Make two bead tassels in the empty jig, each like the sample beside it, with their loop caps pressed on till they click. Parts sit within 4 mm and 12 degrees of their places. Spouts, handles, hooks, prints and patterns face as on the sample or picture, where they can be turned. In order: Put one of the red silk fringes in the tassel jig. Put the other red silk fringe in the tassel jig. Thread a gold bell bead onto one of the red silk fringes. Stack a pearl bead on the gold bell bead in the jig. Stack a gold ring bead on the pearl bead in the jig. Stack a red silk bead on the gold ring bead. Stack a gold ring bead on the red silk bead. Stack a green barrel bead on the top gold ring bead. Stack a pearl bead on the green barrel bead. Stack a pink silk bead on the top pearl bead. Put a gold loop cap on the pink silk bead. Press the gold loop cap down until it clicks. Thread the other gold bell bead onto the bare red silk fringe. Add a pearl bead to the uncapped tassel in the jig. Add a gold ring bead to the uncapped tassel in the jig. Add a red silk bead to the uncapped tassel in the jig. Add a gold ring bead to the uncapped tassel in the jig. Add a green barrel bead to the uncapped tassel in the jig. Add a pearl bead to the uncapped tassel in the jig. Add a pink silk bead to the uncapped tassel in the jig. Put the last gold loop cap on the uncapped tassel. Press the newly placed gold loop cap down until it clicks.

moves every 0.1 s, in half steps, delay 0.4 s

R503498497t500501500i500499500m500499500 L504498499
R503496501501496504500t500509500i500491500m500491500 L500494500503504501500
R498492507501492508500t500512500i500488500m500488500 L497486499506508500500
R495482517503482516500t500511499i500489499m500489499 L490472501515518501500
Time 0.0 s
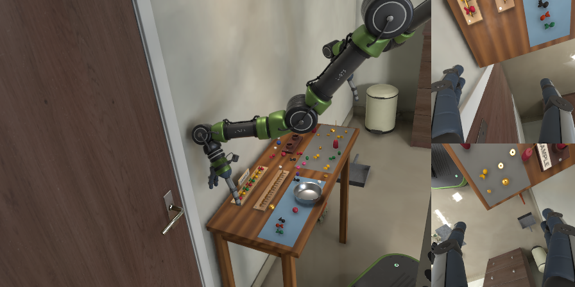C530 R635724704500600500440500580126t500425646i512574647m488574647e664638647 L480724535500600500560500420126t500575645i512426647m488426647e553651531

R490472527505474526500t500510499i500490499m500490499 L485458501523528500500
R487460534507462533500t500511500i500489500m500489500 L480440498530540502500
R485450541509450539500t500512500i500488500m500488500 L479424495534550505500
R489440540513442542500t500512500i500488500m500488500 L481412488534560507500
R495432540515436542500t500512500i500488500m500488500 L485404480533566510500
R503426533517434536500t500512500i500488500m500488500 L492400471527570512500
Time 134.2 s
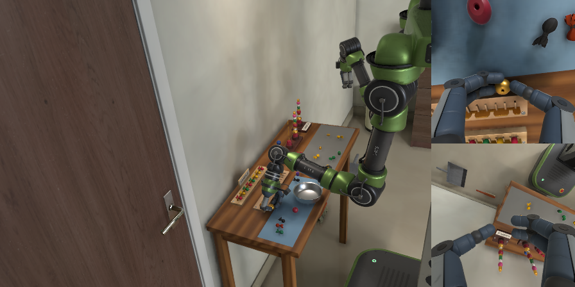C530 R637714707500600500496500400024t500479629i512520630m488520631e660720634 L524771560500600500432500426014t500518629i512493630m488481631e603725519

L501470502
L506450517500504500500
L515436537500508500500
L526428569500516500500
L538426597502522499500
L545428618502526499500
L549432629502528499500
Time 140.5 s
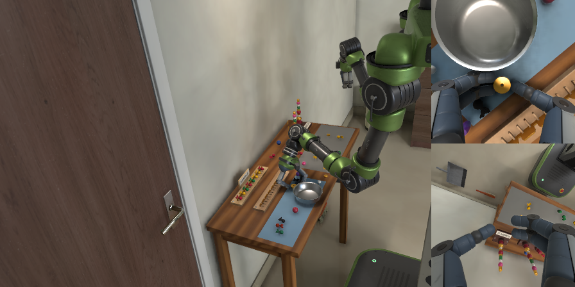C530 R637714707500600500496500400024t500479629i512520630m488520631e660720634 L550770588509594467403500474021t500520629i512482630m488481630e602722534

Lt500496498i500502499m500502500
hold
hold
L501488497
L501476497
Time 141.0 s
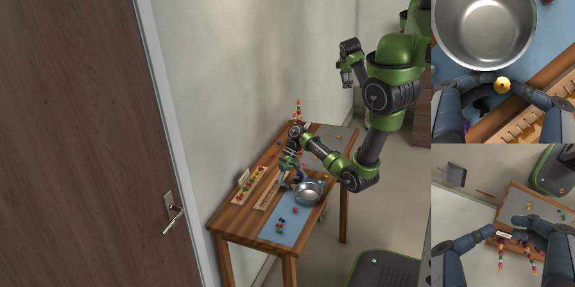C530 R637714707500600500496500400024t500479629i512520630m488520631e660720634 L550770588509594467403500474019t500519629i512483631m488482630e602722534

L495462493504498501500t500498499
L490456491509494501500
L483458481517486505500
L474464475522480507500
L467470467529474511500
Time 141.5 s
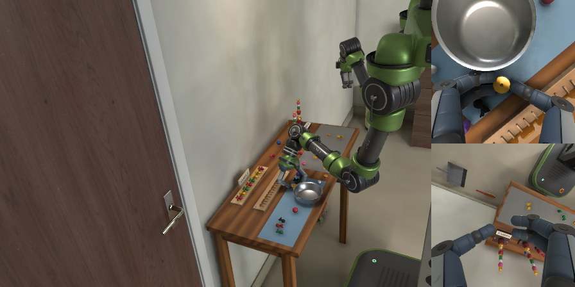C530 R637714707500600500496500400024t500479629i512520630m488520631e660720634 L550769588509594467403500474019t500518629i512483631m488482631e602722534

L464474464532472512500
L463478460535470515500
L464482458533468516500
L463486456534468518500
L463488456533466516500
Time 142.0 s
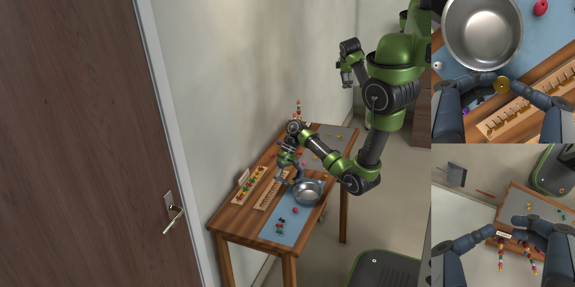C530 R637714707500600500496500400024t500479629i512520630m488520631e660720634 L547762585508597478406500466019t500518629i512483631m488482631e602723530

L465492455535466515500
L465494455533466516500
L465496455534466518500
L465498455532466519500
L466502452533466520500
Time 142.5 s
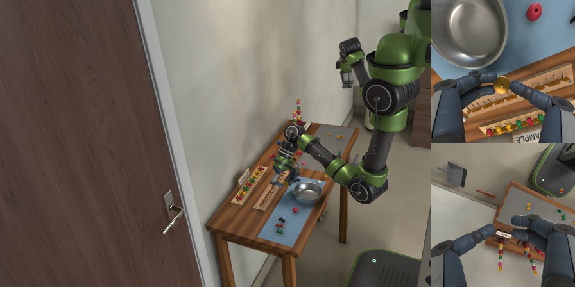C530 R637714707500600500496500400024t500479629i512520630m488520631e660720634 L539758578500600501415501447019t500518629i512483631m488482631e606725521

L466504452533466520500
L466508452533468522500
L466510452531468523500
L466514452532468525500
L465516453530468525500
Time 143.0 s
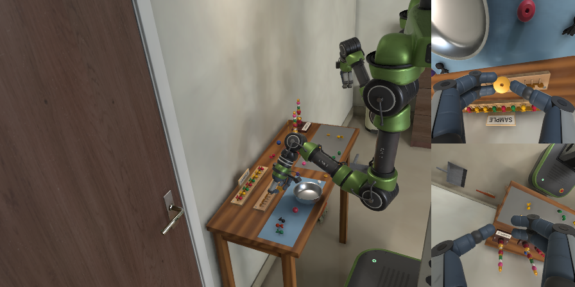C530 R637714707500600500496500400024t500479629i512520630m488520631e660720634 L532758570486597521429505430019t500518629i512483631m488482631e612726512

L465518455528468526500
L466520459526470525500
L473522465522476522500
L480524473519482517500t500498500m500503498
L488518483512488511500
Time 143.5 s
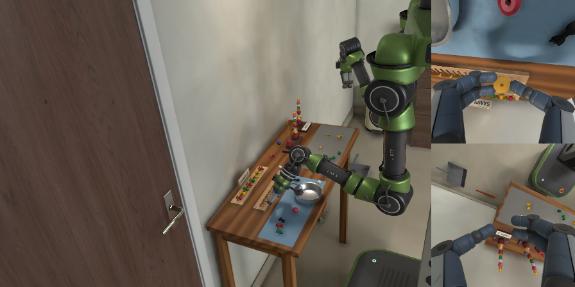C530 R637714707500600500496500400024t500479629i512520630m488520631e660720634 L525760562466587536444512418019t500518629i512483631m488482631e622725505

hold
hold
hold
hold
L500506500503500501500
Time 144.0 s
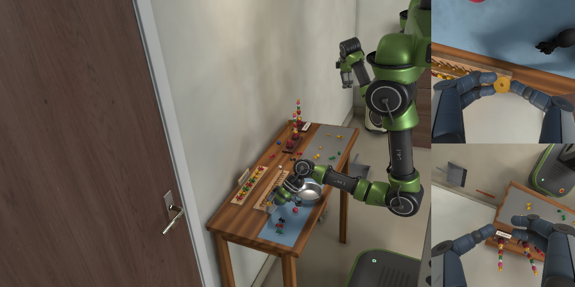C530 R637714707500600500496500400024t500479629i512520630m488520631e660720634 L519764556449576541455517412019t500519630i512483631m488482630e628724502

L501514502503500503500
L499522503506500504500
L499522504
L497518503503500503500
L497512503
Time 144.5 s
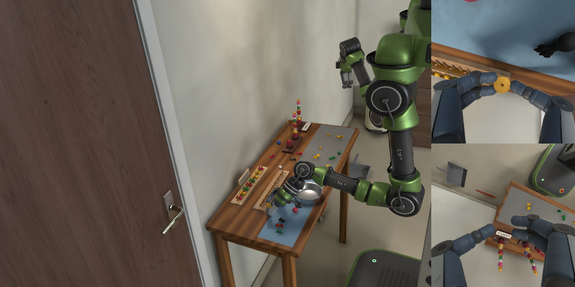C530 R637714707500600500496500400024t500479629i512520630m488520631e660720634 L519765556448574541456518412019t500519630i512483631m488482630e629724502

L496508501
L496506501t500498499m500501500
Lt500499500i500501500
Lt500501500i500499500m500499500
Lt500502500i500498500m500498500
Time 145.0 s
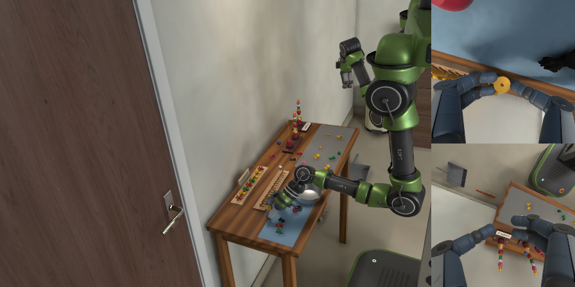C530 R637714707500600500496500400024t500479629i512520630m488520631e660720634 L518768557446572543456519412019t500519630i512483631m488482630e629724501

Lt500504500i500496500m500496500
Lt500505500i500495500m500495500
Lt500508500i500493500m500494500
L501500497t500508500
Lt500507500
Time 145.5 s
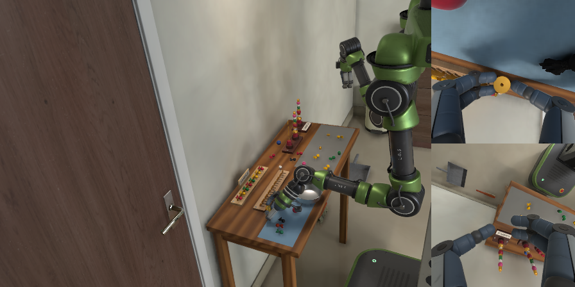C530 R637714707500600500496500400024t500479629i512520630m488520631e660720634 L518769557446572543456519412022t500520630i512481631m488481630e629724502

Lt500505500
L501500497499502498500
L501494497492506488500
L499484498484512478500
L499476498476516468500t500501501
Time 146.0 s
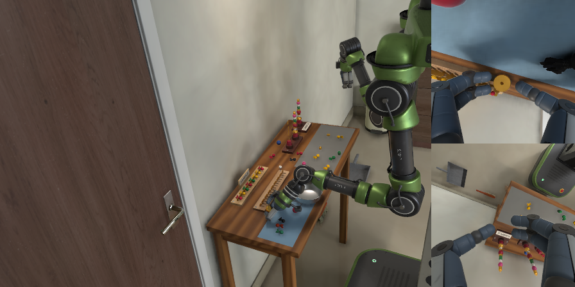C530 R637714707500600500496500400024t500479629i512520630m488520631e660720634 L518769557446572543456519412036t500528629i512474631m488475630e628724502

L499474498472518463500t500498500
L502478499470520462500t500497500
L502484499470520462500t500497500
L502490499470520462500
L501494497472520461500
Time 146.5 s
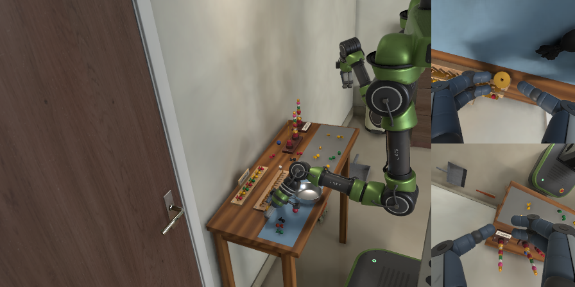C530 R637714707500600500496500400024t500479629i512520630m488520631e660720634 L518767557457581539453517413039t500531630i512474631m488474630e625725504

L501496497472520461500
L501496497470520462500
L501496497470520462500
L502496499469520460500
L501494497469518460500
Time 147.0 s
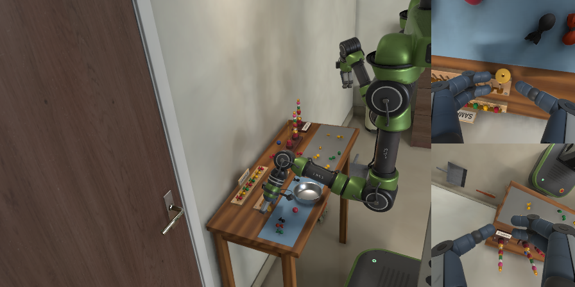C530 R637714707500600500496500400024t500479629i512520630m488520631e660720634 L519765556484595526445513417036t500527629i512474631m488474630e612726512

L501494497470518462500
L501494497470518462500
L502496499470520462500
L502496499470520462500
L502496499470520462500
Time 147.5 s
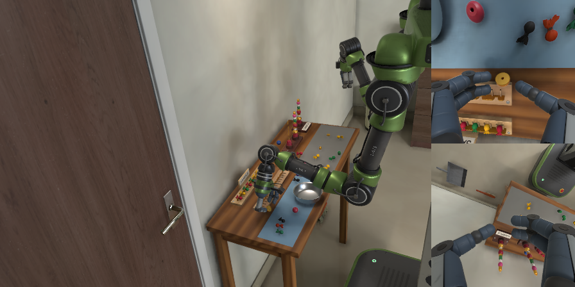C530 R637714707500600500496500400024t500479629i512520630m488520631e660720634 L520765556511599507438512422036t500527629i512474631m488474630e598724521

L501496497470520462500
L501494497470520462500
L501494497470520462500
L501494497472520461500
L501496497470518462500
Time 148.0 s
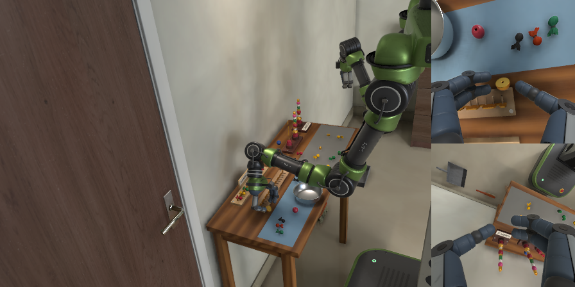C530 R637714707500600500496500400024t500479629i512520630m488520631e660720634 L520764555533593486432514428036t500527629i512474631m488474630e586720529

L501496497472518463500
L501496497478514474500
L502498499488508485500
hold
hold
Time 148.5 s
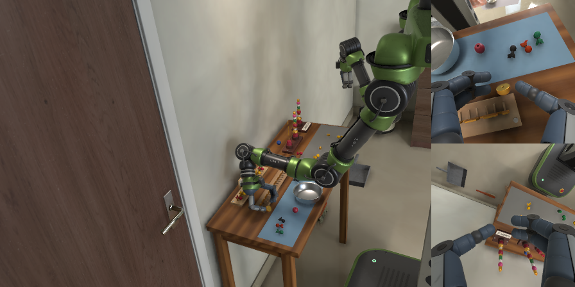C530 R637714707500600500496500400024t500479629i512520630m488520631e660720634 L521763554554575462427519434036t500527629i512474631m488474630e576714537

L501498497
hold
L499500498i500501500
L499508498t500497499i500502499m500502500
L500516500499498498500t500498500i500502500
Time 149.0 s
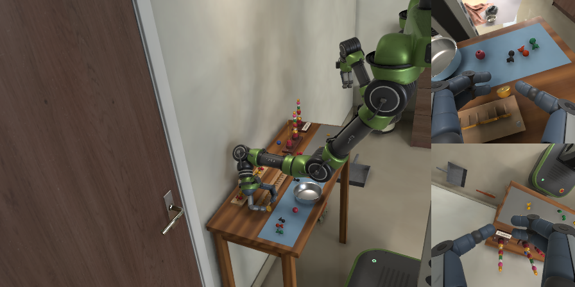C530 R637714707500600500496500400024t500479629i512520630m488520631e660720634 L521763554559567454426521436036t500527629i512474631m488474630e571710541

L500522500t500498499i500502499
L500524500t500500501i500501500m500500501
L500522500m500500501
L500520500m500501500
Lm500500499
L501506497500500500500
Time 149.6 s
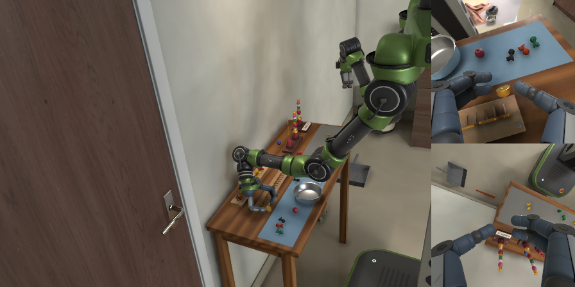C530 R637714707500600500496500400024t500479629i512520630m488520631e660720634 L521764555559566454427521436032t500525629i512476631m488476630e570710542

L501502497
Lt500495499i500504500m500504500
Li500505500
Lt500495499i500505500m500505500
Lt500495500i500505500m500505500
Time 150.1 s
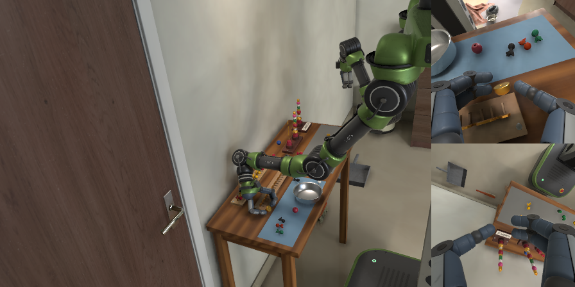C530 R637714707500600500496500400024t500479629i512520630m488520631e660720634 L521768555560566454427521435032t500525630i512476630m488476630e569709543

Lt500495500i500505500m500505500
Lt500501500i500505500m500499500
Li500505500
Li500505500
Li500505500
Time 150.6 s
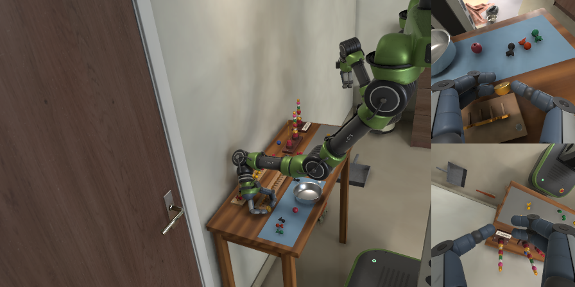C530 R637714707500600500496500400024t500479629i512520630m488520631e660720634 L521768555560566454427521435022t500520629i512482630m488480631e569709543

Li500505500
Li500505500
Li500505500
Lt500499500i500500499m500501500
Lt500497499i500500499m500503499
